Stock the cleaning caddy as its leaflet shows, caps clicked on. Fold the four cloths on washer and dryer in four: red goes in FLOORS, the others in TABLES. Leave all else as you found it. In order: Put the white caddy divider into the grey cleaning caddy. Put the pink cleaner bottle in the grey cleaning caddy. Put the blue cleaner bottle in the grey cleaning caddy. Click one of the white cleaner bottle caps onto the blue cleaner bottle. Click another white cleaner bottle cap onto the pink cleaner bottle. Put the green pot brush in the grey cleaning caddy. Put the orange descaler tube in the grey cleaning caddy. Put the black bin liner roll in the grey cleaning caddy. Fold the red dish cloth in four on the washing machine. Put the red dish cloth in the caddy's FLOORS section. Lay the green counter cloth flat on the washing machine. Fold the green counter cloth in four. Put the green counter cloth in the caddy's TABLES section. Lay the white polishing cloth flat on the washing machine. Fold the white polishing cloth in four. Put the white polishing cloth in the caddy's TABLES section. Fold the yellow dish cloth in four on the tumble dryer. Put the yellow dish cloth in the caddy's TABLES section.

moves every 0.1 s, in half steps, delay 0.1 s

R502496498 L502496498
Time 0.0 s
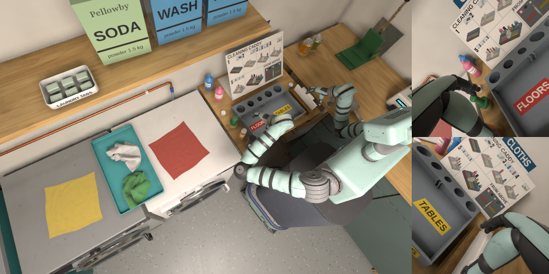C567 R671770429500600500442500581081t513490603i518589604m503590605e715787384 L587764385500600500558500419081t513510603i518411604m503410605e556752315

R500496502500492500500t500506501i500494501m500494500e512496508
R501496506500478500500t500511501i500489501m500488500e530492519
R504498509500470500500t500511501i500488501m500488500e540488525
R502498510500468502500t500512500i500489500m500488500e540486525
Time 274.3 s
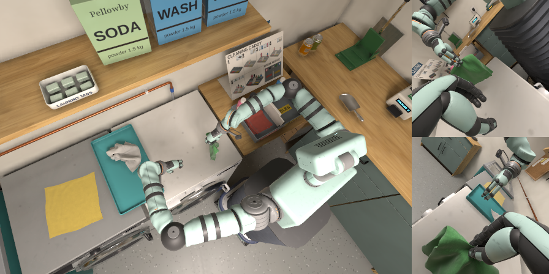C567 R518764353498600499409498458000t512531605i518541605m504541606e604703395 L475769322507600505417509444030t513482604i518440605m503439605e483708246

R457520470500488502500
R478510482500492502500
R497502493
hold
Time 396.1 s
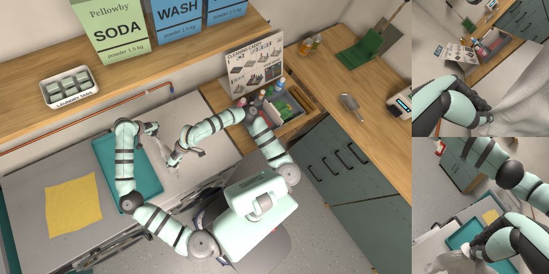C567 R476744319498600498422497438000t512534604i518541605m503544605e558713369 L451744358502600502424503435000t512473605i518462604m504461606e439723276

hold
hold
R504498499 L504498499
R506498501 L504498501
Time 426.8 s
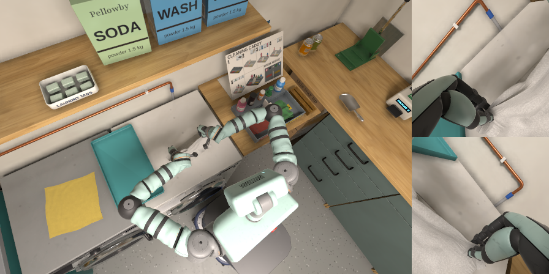C567 R507786376499600501437498578000t513530605i519541605m503538605e593733382 L470786346498600502563502423000t513472605i518459605m504460606e436730272

R480460522 L482460524
R480460522 L480458524
R482458522 L480460522
R484462522 L483462520
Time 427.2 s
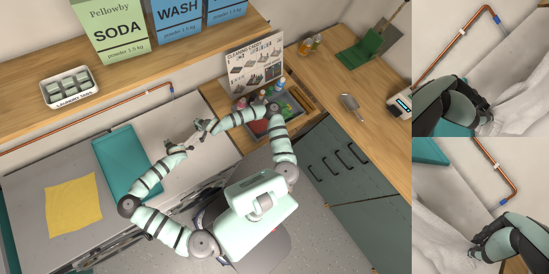C567 R502778381499600501437498578000t513530605i519541605m503538605e591729382 L465778352498600502563502423000t513472605i518459605m504460606e437725272

R490476512 L490474512
R496490503
hold
hold
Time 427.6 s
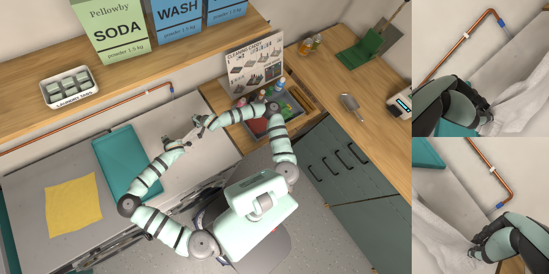C567 R500774384499600501437498578000t513530605i519541605m503538605e589727382 L463774354498600502563502423000t513472605i518459605m504460606e437723273

hold
hold
hold
hold
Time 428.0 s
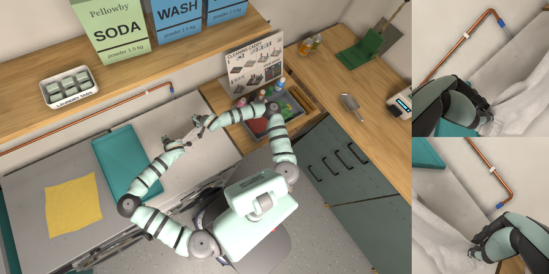C567 R500774384499600501437498578000t513530605i519541605m503538605e589727382 L463774354498600502563503423000t513472605i518459605m504460606e437723273

hold
hold
hold
R507506493 L505506493
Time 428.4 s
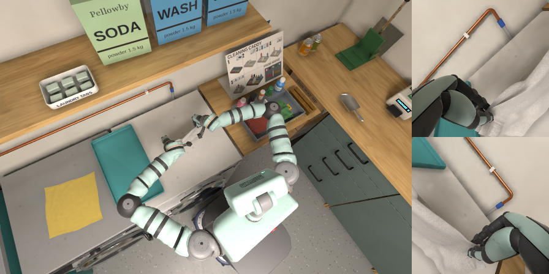C567 R500774384499600501437498578000t513530605i519541605m503538605e589727382 L463774354498600502563503423000t513472605i518459605m504460606e437723273

R510514488502500502500 L508514488502500502500
R512516488 L509516486
R512514488502500502500 L509516486502500502500
R510516488502500502500 L509516486502500502500
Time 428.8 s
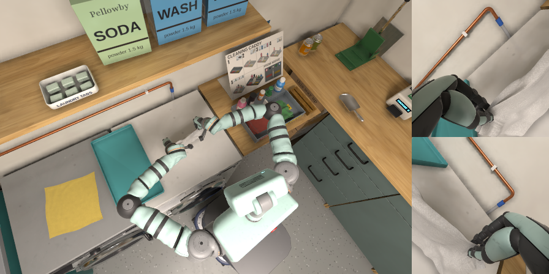C567 R502777382498600502437497578000t513530605i519541605m503538605e591728382 L465777352497600503563504423000t513472605i518459605m504460606e437724272

R510516488502500502500 L509516486502500502500
R513512485503500504500 L511512484502500502500
R515510483503500504500 L513508481505500503500
R517508480505500503500 L516508478505500503500
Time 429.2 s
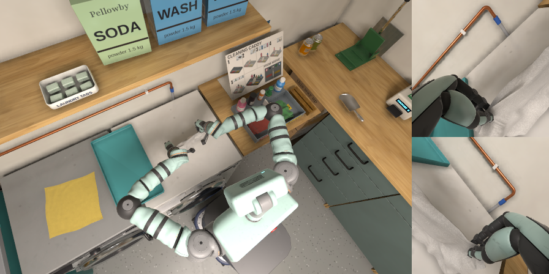C567 R504781380496600505437494577000t513530605i519541605m503538605e592731382 L467781349496600505563507423000t513472605i518459605m504460606e436726271

R516508478 L516508478503500504500
R515508481502500502500 L515508481503500504500
R515508481505500503500 L515508481503500504500
R517512480505500505500 L517512480505500503500
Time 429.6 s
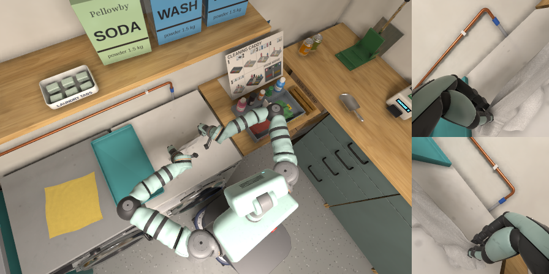C567 R508783376494600507437490577000t513530605i519541605m503538605e594732382 L470783345493599508563511423000t513472605i518459605m504460606e436728271

R517514480507500505500 L517514480507500505500
R515514481507500505500e502510500 L517516480507500505500
R514516479507500505500 L515516481507500507500
R516516478507500507500 L515516481507500507500
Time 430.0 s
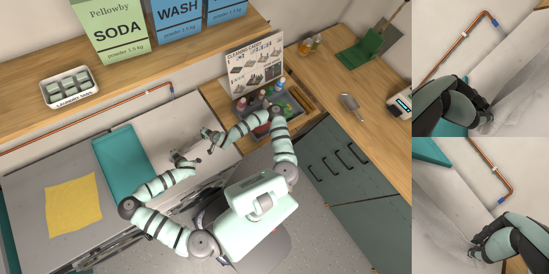C567 R511787372490599513438484576000t513530605i519541605m503538605e596735382 L473787341490599513562517424000t513472605i518459605m504460606e436730271

R515516481507500507500 L517516480507500507500
R515516481507500505500 L517516480507500507500
R517516480507500505500 L516516478507500505500
R517516480507500507500 L514516479507500505500
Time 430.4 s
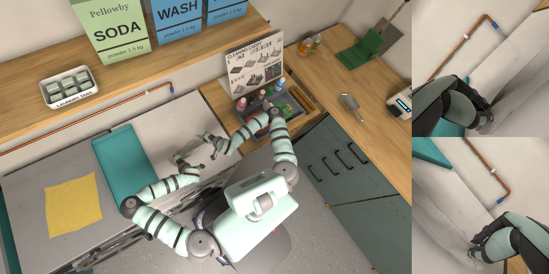C567 R514791368485597518439477575000t513530605i519541605m503538605e597739382 L476791338485597519561524425000t513472605i518459605m504460606e437735272

R515516481507502507500m501497498 L515516481507500507500
R514518479507500507500 L517516480507500507500
R515516481507500507500 L517516480507500507500
R517516480507500505500 L515516481507500507500
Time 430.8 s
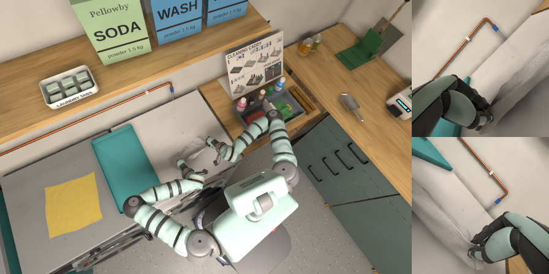C567 R517795364480595523440469574000t513530605i519541605m503539605e598745381 L479795334481595524560531426000t513472605i518459605m504460606e438740273

R517516480507500505500e499524494 L517516480507500507500e507552493
R514516479507500507500e499526494 L517516480507500507500e507568484
R514516479509500506500e501530494 L514518479507500507500e508570480
R515516481509500504500 L514518479507500507500e510568478
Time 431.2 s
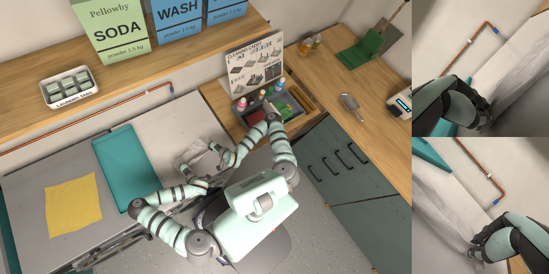C567 R520799360476593529442463572000t513530605i519541605m503539605e599751380 L483799330476592530558538428000t513472605i518459605m504460606e439751272

R515516481507500505500 L515514481507500505500e512560477
R510508488 L510508490505500503500e509534486
L505502495e504508497
L502498498e500498502
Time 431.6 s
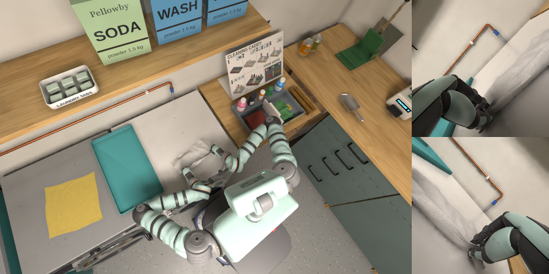C567 R522802358473591533443458570000t513530605i519541605m503539605e599757378 L485802327473590533557543430000t513472605i518459605m504460606e442764268

hold
hold
hold
Rt501511497i498494498m501499499 Lt501489497i499505498m499503498
Rt500502498i499504500m500508500 Lt500498499i500495501m499494500
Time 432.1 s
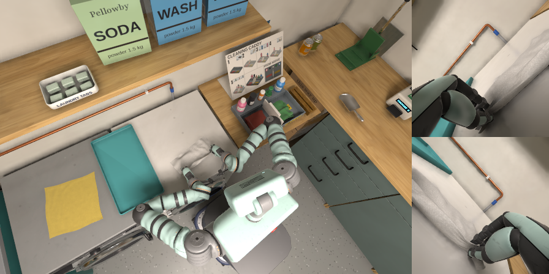C567 R522802358474591532443458571000t513530605i519541605m503539605e599757378 L485802327473590533557543430000t513472605i518459605m504460606e442764268

Rt500491499i500512500m500516500 Lt500507499i500485501m499481501
Rt500487499i499515500m500519500 Lt500511500i500483501m500481500
Rt500487500i499518500m501513500 Lt500511500i500484499m501485499
Ri499511500m501509500 Lt500506500i500491499
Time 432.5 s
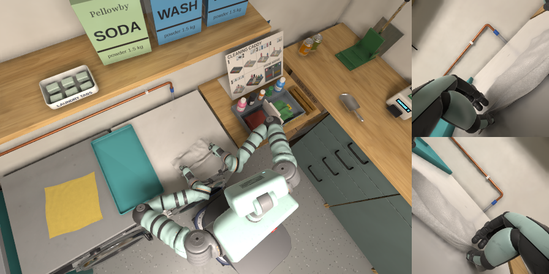C567 R522802358474591532443458571019t513523604i518552605m503555605e599757378 L485802327473590533557543430021t513478605i518446606m503444606e442764268

Rt500497500m500504500
Lm500499500
hold
hold
hold
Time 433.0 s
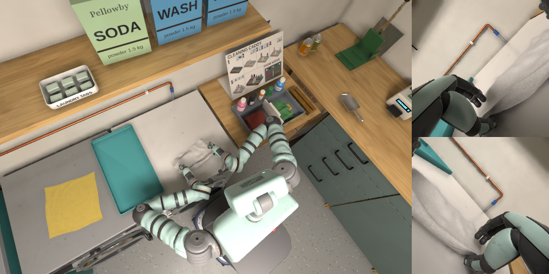C567 R522802358474591532443458571031t513518604i517561605m503560605e599757378 L485802327473590533557543430030t513482604i518440605m504439605e442764268

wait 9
Re511520494
R500498498e531554480
Re542574465
R502498498500500502500e545580457
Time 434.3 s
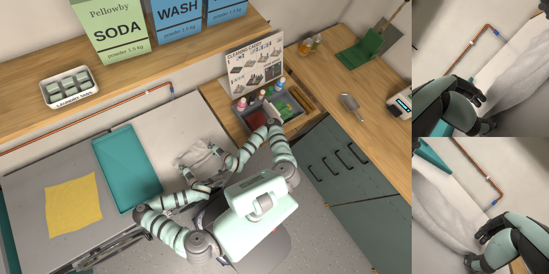C567 R522802358474591532443458571031t513518604i517561605m503560605e603763376 L485802327473590533557543430030t513482604i518439605m504439605e442764268

Re539580450
Re534580442
Re528576435
Re522574426
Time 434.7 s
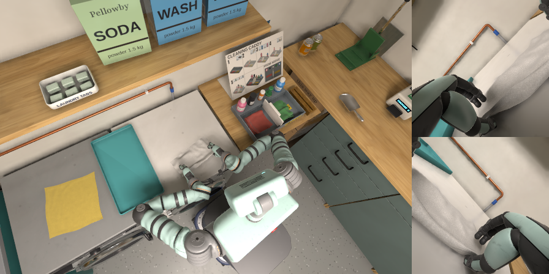C567 R522802358473591532443459571031t513518604i517561605m503560605e611780365 L485802327473590533557543430030t513482604i518439605m504439605e442764268

Re517572419
R503496495e511556431 L503496495
R508492490e506530460 L508492490e502516491
R511488486 L509488486e506526487
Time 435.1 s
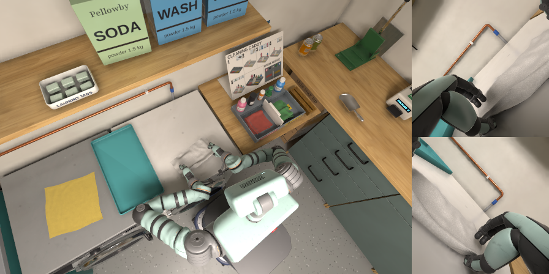C567 R522802358473591532443458571031t513518604i517561605m503560605e615795349 L485802327473590533557543430030t513482604i518439605m504439605e442764268

R511486486 L511486486e507530484
R509488486 L511486486e511530486
R511488486 L511488486e511530486
R503486475500496502500e496534446 L511488486e513530485
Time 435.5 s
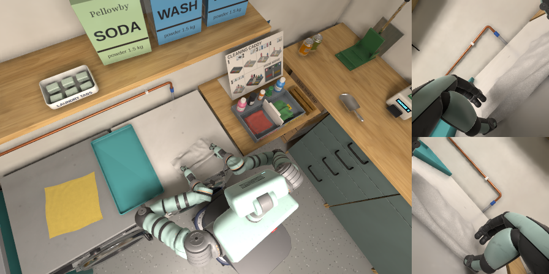C567 R525800355473591532443458571031t513518604i517561605m503560605e616797346 L487800324473590533557543430030t513482604i518439605m504439605e444771264

R499484474e481580339 L511488486e515532485
R513490491502502500500e477574307 L509490486
R517496503502506498500e486530389
Re496506468 L502496498
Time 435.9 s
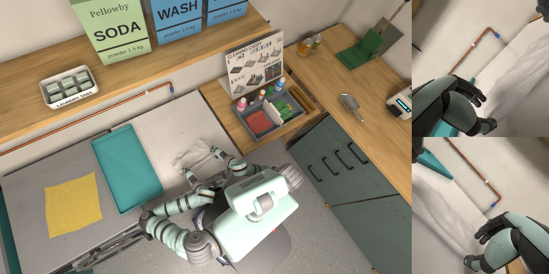C567 R526798351472591532442458570031t513518604i517561605m503560605e613809319 L489798322473590533557543430030t513482604i518439605m504439605e447777261

hold
hold
hold
hold
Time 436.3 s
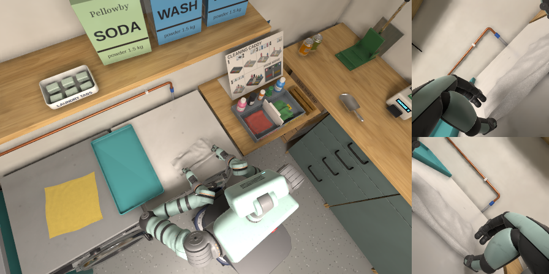C567 R527798352473591532443458571031t513518604i517561605m503560605e613810315 L489798322473590533557543430030t513482604i518439605m504439605e447777261

L503496495
hold
hold
hold
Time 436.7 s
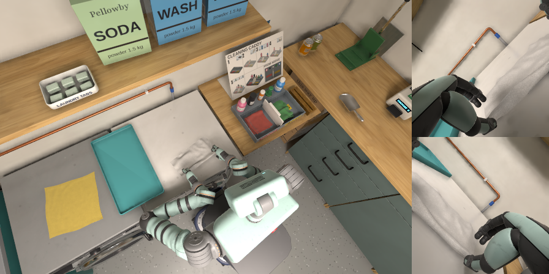C567 R527798352473591532443458571031t513518604i517561605m503560605e613810315 L489798321473590533557543430030t513482604i518439605m504439605e447778261

R491488506499486496500t500495500i500505500m500506500e473508475 L503488504496514499500t500505500i500495500m500495500e475462507
R482478512497472493500t500490500i500510500m500510500e455508486 L507480507491530496500t500510500i500490500m500490500e464446501
R482478510494472491500t500491500e465500529 L514478509491532494500e508540447
R483480509495476493500e478492555 L510478510491528496500e569630405
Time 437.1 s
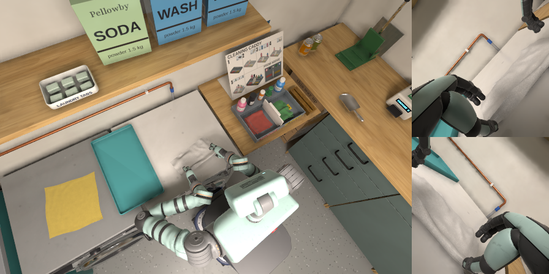C567 R524795354473592527433462563043t513512604i518567605m503567605e608811313 L491795323480592533547538421043t513488605i518433605m504433605e443772261

R485480509497478494500e483488560 L495478505494524499500e615648402
R484478511497476493500e477486560 L488478502494524499500e653632425
R480476514494470491500e467482559 L491480506491528498500e606574471
R478474514492468491500e465478560 L496478509489532498500e522510508
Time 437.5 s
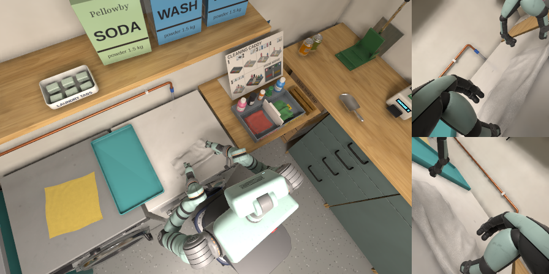C567 R520791356474595519420468551050t513508604i518570605m503570605e603809325 L490791324489595529531531410050t513492604i518430605m504429605e466801243

R476474515494468491500 L498478511489534498500
R476474513494468489500 L498476509489534496500
R478476510494468491500 L502476508489534496500
R476484505497466493500 L509484513491532498500
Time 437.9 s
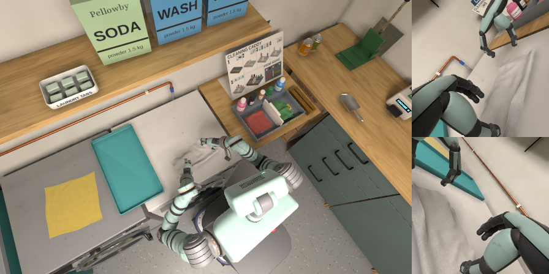C567 R515787359479597508407477530050t513508604i518570605m503570605e595803339 L490787326497597522507523403050t513492604i518430605m504429605e465799246

R473492499501466494500 L515492515492532502500
R471496496501466494500e474480525 L520496517494534503500
R471498496501464494500e472480522 L518498519494534503500
R471498496501464494500e472478524 L516500519494532501500
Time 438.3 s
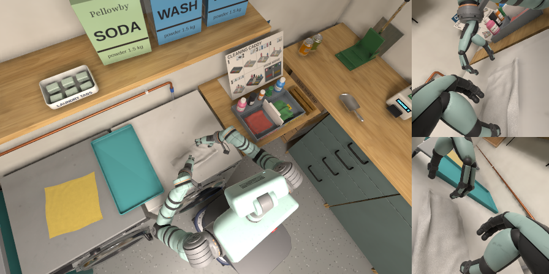C567 R509786359483599502402483505050t513508604i518570605m503570605e590797348 L493785330501599517482517403050t513492604i518430605m504429605e459794252

R471498496501466494500e470478524 L518500519494532501500
R473498495503466493500e468476523 L520498519494534503500
R473498495503464493500e467474519 L518498519493534503500
R471498496501464494500 L518498519493534503500
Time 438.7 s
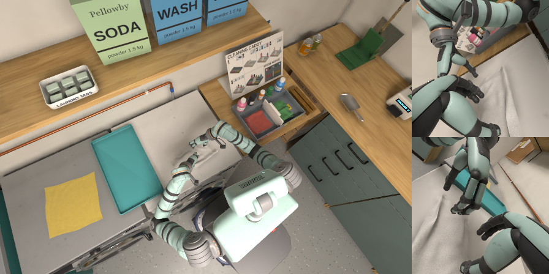C567 R502786358488599500403489478050t513508604i518570605m503570605e584792353 L497786335503599511457511410050t513492604i518430605m504429605e457790258

R470498494501466494500 L518498519494534503500
R470498494503466493500 L520498519494532501500e505486536
R471498496503464493500 L518498519494532501500e507486537
R471498496501464494500 L518498519494534503500e507482537
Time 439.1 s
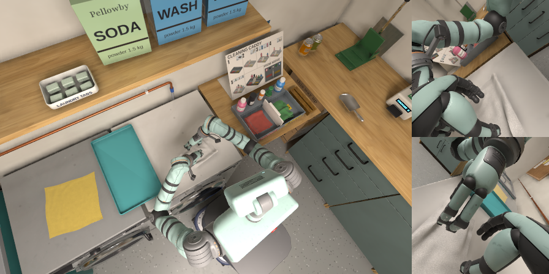C567 R496786358494600499412494452050t513508604i518570605m503570605e576786357 L501786339503600505436506424050t513492604i518430605m504429605e457786266

R473498495501468494500 L518498517494530503500e507480535
R485496497502482498500 L512498508496518501500e504488522
R497496496 L504496501
hold
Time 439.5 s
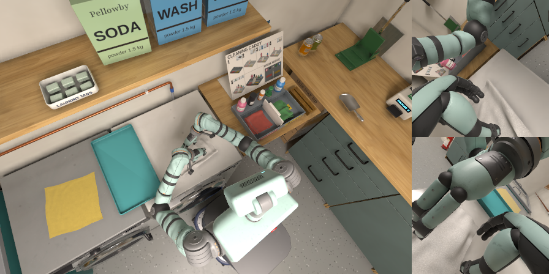C567 R491787357498600498423497437050t513508604i518570605m503570605e568780359 L503787342502600501423502437050t513492604i518430605m504429605e458782273

R502496498500500500500
hold
hold
hold
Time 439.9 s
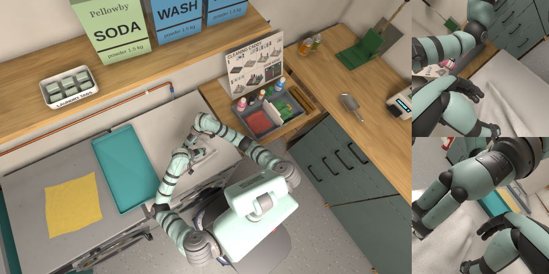C567 R491786357498600498423497436050t513508604i518570605m503570605e568780359 L503787342502600501423502436050t513492604i518430605m504429605e458782273

hold
hold
L500498500
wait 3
Re509488515
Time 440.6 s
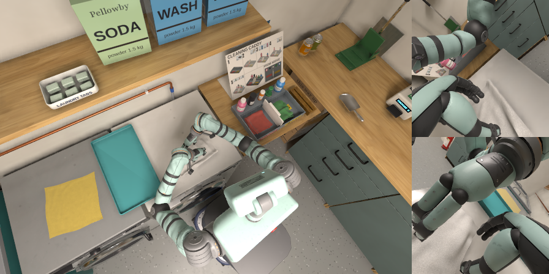C567 R491786357498600498423497437050t513508604i518570605m503570605e568780359 L503787342502600501423502436050t513492604i518430605m504429605e458782273

Re526464542
Re538442558
Re538430558
Re533422553
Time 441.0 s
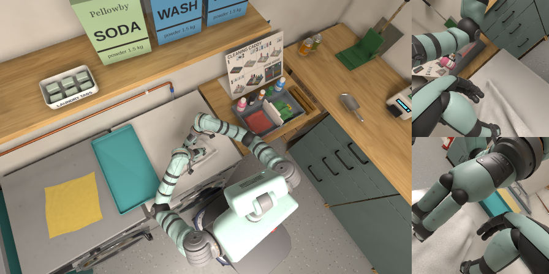C567 R491786357498600499423498436050t513508604i518570605m503570605e573773366 L503787342502600501423503436050t513492604i518430605m504429605e458782273

Re525418546
Re518414539
Re512412530
R502496498e506412521
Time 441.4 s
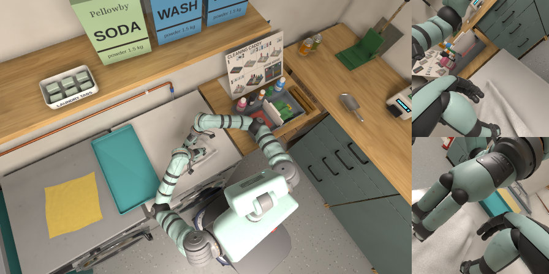C567 R491787357498600499423498436050t513508604i518570605m503570605e580755377 L503787342502600501423502436050t513492604i518430605m504429605e458782273

Re498414513
R502496498e495438505
R502496500e496474501
L502498498
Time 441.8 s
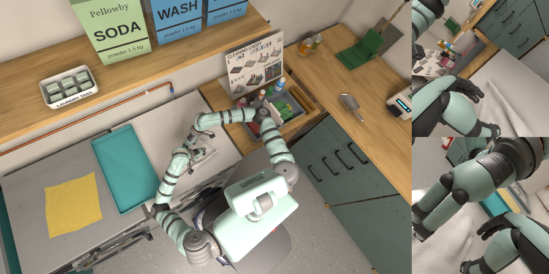C567 R491786357498600498423497437050t513508604i518570605m503570605e580737380 L503787342502600501423502436050t513492604i518430605m504429605e458782273

hold
hold
Le494494501
Le463466497
